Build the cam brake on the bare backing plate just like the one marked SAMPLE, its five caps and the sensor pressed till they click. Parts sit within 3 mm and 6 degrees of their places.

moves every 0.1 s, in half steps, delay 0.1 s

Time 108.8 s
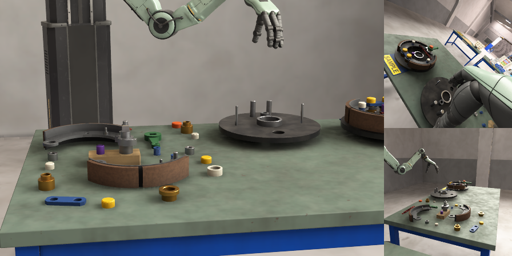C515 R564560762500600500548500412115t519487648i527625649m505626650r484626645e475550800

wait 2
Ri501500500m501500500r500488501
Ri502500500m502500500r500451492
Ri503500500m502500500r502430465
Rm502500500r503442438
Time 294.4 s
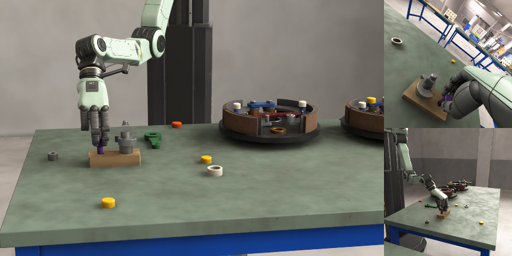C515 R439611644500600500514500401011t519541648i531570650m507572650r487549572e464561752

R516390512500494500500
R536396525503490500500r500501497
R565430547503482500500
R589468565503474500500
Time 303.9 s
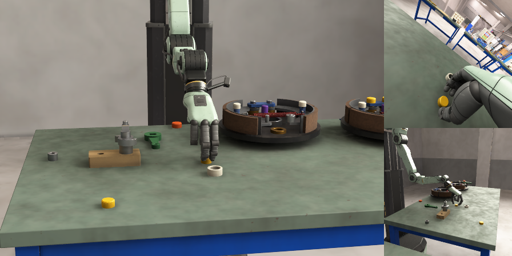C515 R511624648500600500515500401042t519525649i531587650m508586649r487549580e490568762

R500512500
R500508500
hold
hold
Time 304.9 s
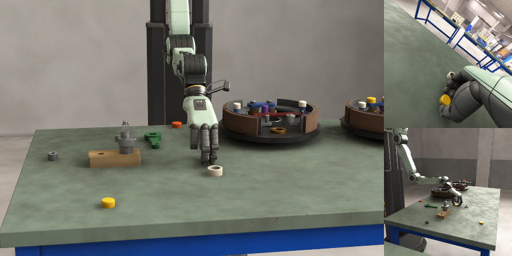C515 R511626648500600500515500401032t519532649i531583650m508582649r487549580e490568763

Rt500504500i500496500m500496500
Rt500504500i500496500m500496500
Rt500499500m500501500
Rt500501500i500501500m500499500
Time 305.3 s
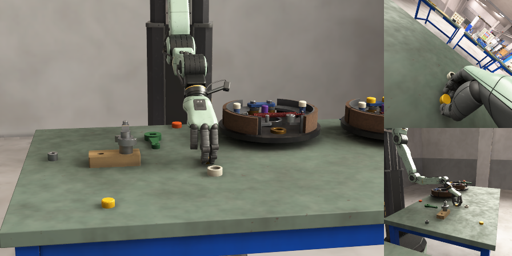C515 R511626648500600500515500401025t520535649i531579650m508578650r487549580e490568763

Rt501512497i499496499m499495498r500500498
Rt502522493i498492497m499490496r500500496
Rt502521493i499491497m499490496
R500494500i499490497m500490496r500500496
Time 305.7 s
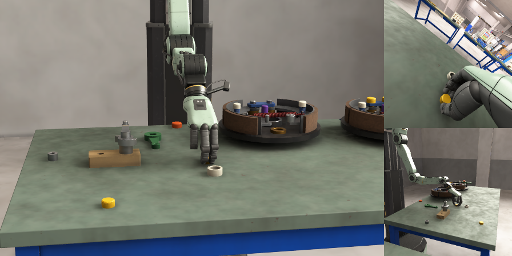C515 R511626648500600500515500401022t520537648i531578650m508578649r487549578e490568763

R500488500t501518494r500500497
R500476500m500489496r500500497
R499460502r500501497
R500430503
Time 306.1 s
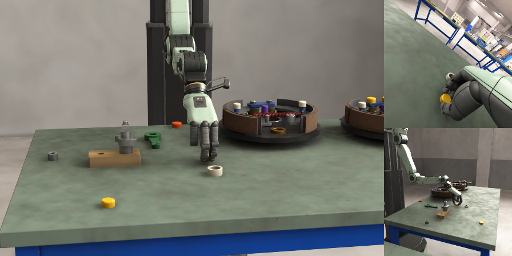C515 R511623648500600500515500401021t520538648i531578649m508577649r487549573e490568763

R504406508t501520493i498490497r500501497
R515400534503504500500t501523492i498488497m500488496r500501497
R527412563503508500500t502526491i498487496m500487495r500501497
R538444592502510501500t502527490i498486496m500486494r500501498
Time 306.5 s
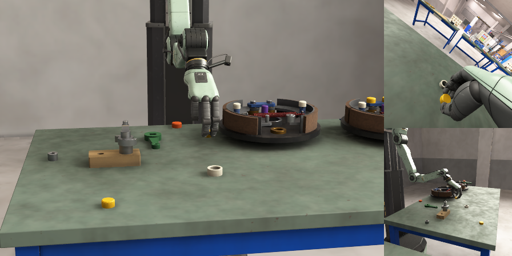C515 R513605652500600500513499401021t520538648i531578649m508577649r487550569e491569764

R545474610502510501500r500501499
R547490616503510500500
R549494618503512500500
R550496616503512500500
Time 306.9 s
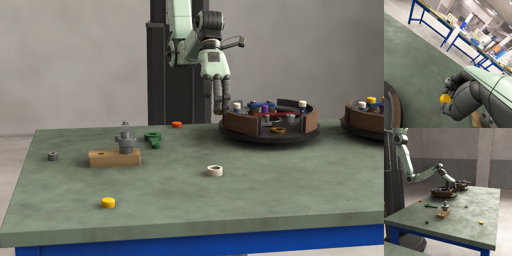C515 R522596674500600499506499400020t520538648i531577649m509577649r486551568e492573779

R550494616503512500500
R548494615503512500500
R547496614503510500500
R544496607503510500500
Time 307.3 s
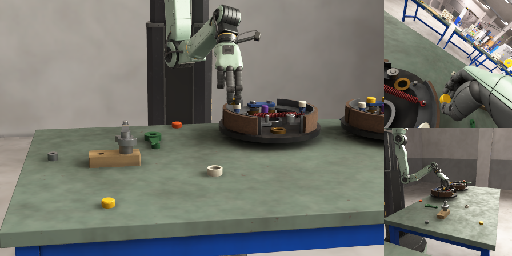C515 R533595699500600499496499400020t520538648i531577649m509577649r486551568e489576795

R542494600503510500500
R540496596504508501500
R538498595504508501500
R540500593503510500500
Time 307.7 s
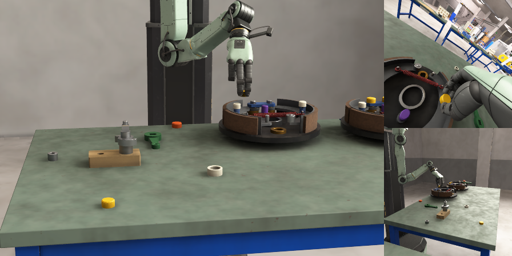C515 R543593721500600499488499401020t520538648i531577649m509577649r486551568e484576802

R536514585503508500500
R530528573504506501500
R517536543504504501500
R506536515
